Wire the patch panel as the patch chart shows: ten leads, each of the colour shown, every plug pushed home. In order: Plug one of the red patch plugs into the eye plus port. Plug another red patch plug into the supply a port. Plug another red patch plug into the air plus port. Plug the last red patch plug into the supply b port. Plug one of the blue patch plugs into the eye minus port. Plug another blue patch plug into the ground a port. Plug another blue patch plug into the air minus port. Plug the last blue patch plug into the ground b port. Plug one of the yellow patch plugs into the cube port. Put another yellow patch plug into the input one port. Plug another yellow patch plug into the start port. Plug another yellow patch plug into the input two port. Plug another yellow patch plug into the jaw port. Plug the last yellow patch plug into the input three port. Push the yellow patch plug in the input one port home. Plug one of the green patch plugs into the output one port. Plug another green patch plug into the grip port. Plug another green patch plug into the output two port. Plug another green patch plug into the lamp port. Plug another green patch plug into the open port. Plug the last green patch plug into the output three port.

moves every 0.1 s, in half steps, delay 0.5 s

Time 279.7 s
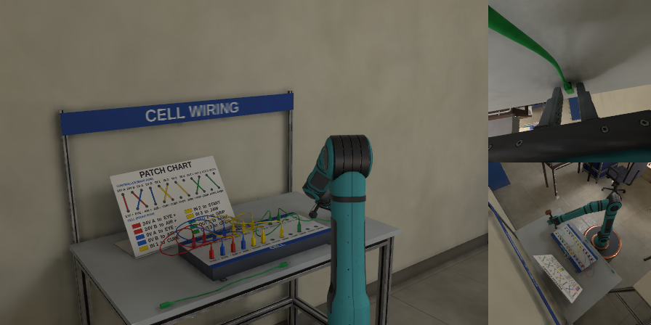C514 R592672703552571548432500574023

R499496497500500500477
hold
hold
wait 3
R499478494499504502500
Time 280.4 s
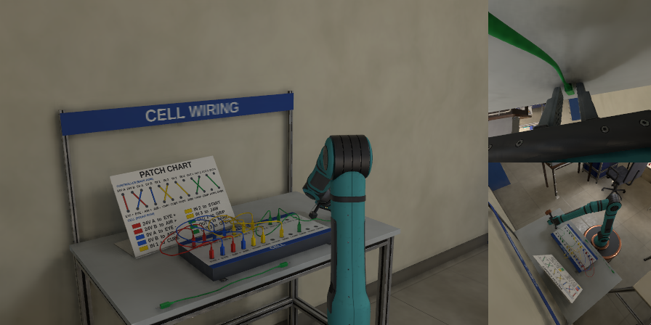C514 R592672703552571548433500574012

R495456490498510503500
R489428479495522509500
R480410467491532515500
R469394448486540527500
R455386432484546537500
R442384422482548548500
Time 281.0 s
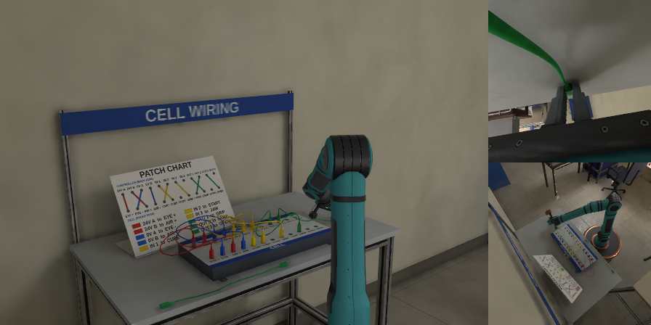C514 R591670703553571546434500575011

R435384418483548555500
R433388419484546561500
R430388419487544563500
R427388420492540566500
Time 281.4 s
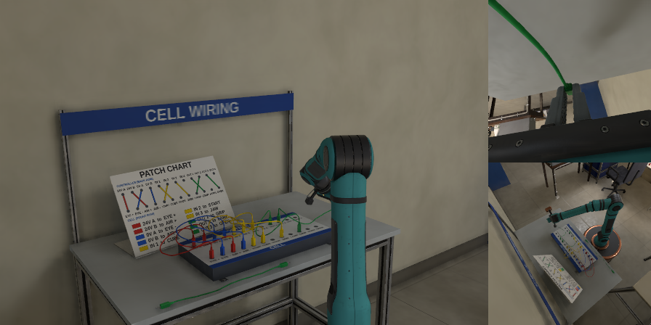C514 R587654696551580531451498587011

R422392417496538568500
R413404409496534571500
R404420401496532571500
R394444393496528571500
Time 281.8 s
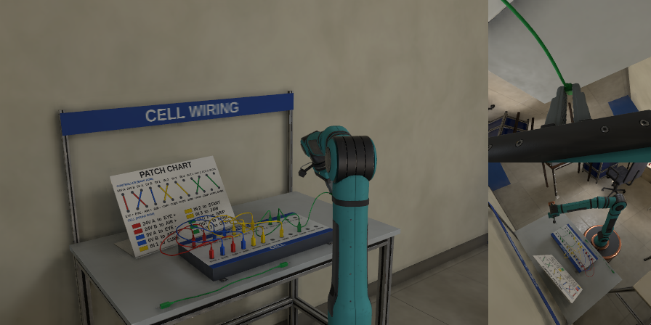C514 R578638684531594514475494597011

R390462388498526569500
R387476386501524567500
R387486386504522561500
R391498386506518555500
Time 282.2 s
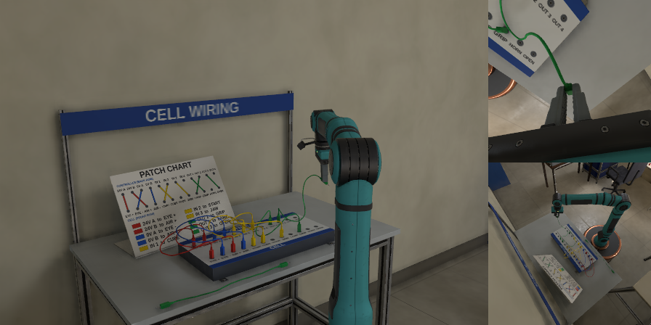C514 R565621670496600508500492600011

R400516392505516550500
R428556418505514538500
R460598450502514527500
R493628481503516518500
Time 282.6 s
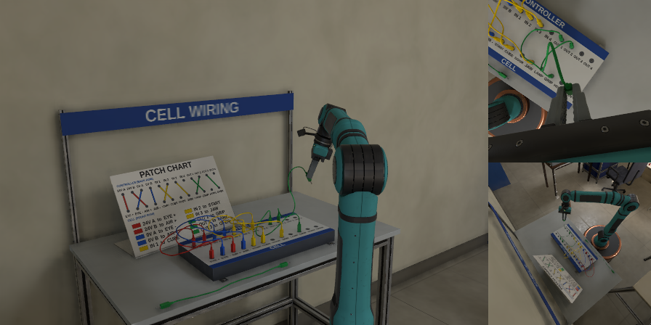C514 R547615652460591511517496598011

R512638500502518513500
R518628509503520507500
R516610508502518504500
R513586506502516501500
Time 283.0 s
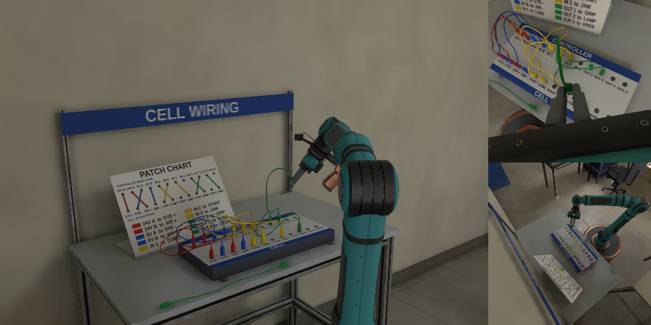C514 R531620635439577518527499596011

R508564502502512501500
R504538500
R503518499
hold
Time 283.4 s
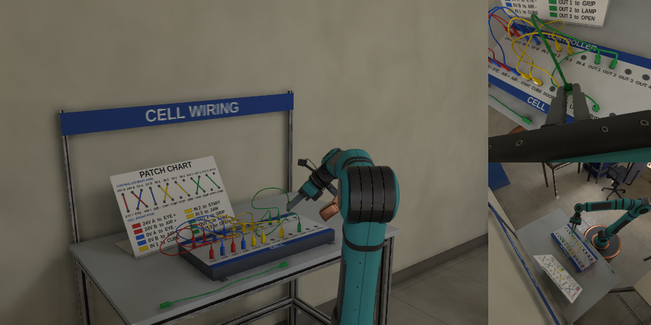C514 R532642636435572525536500593011

hold
hold
R501506498
R503514499
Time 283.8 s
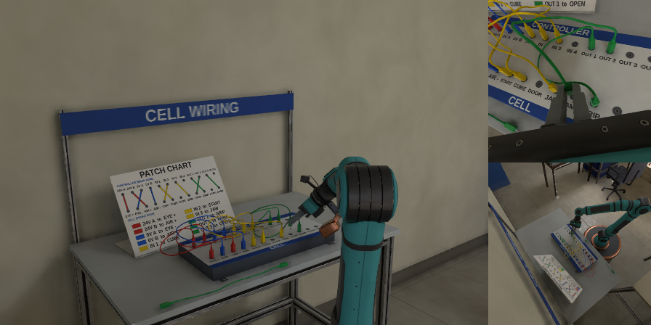C514 R533653636436571530542500591011

R503518499
R503516499
R501514498
R502512497
